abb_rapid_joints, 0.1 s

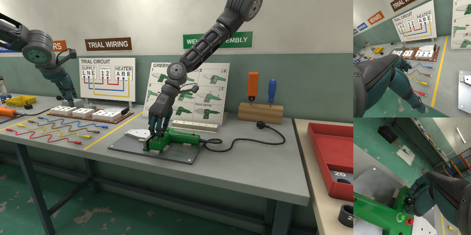R joints 49 23 -126 95 76 -23 -76, 141 -11 71, 12 15 -98, -81 59 -1, 31, tips 15 24 124, 24 69 125, 6 70 125, -10 41 63. L joints -55 63 -15 130 -29 -44 100, 223 300 195, 5 -14 -99, -97 -25 -1, 96, tips 15 12 123, 21 -106 124, 4 -106 125, -13 -107 122. Torso joints 637. Base. Camera -571 6 399, 93 -10 -36, -13 -99 -4
T_ROB_R: MoveAbsJ [49.4,23.1,-126.2,95.1,76.0,-22.9,-76.3], vmax, fine, tool0;
T_ROB_R: g_MoveTo 31.0;
T_ROB_R: Set_thumb [14.6,23.6,124.1];
T_ROB_R: Set_index [23.7,69.3,125.4];
T_ROB_R: Set_middle [6.0,69.9,125.3];
T_ROB_R: Set_ring [-9.9,40.7,62.5];
T_ROB_L: MoveAbsJ [-55.3,62.5,-15.1,130.3,-28.5,-44.0,100.4], vmax, fine, tool0;
T_ROB_L: g_MoveTo 96.0;
T_ROB_L: Set_thumb [15.0,12.0,123.1];
T_ROB_L: Set_index [21.1,-105.6,124.2];
T_ROB_L: Set_middle [4.0,-106.2,125.3];
T_ROB_L: Set_ring [-12.6,-106.9,121.5];
Set_torso [637.1];
Set_base [0.0,0.0,0.0];

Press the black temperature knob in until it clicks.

T_ROB_R: MoveAbsJ [49.9,23.7,-126.1,96.5,74.8,-23.3,-74.9], vmax, fine, tool0;
T_ROB_R: g_MoveTo 30.9;
T_ROB_R: Set_thumb [14.6,23.5,123.9];
T_ROB_R: Set_index [23.7,69.6,125.4];
T_ROB_R: Set_middle [6.0,70.0,124.8];
T_ROB_R: Set_ring [-9.9,39.9,65.3];
T_ROB_L: MoveAbsJ [-55.3,62.5,-15.2,130.3,-28.5,-44.1,100.4], vmax, fine, tool0;
Set_base [0.0,0.1,0.0];
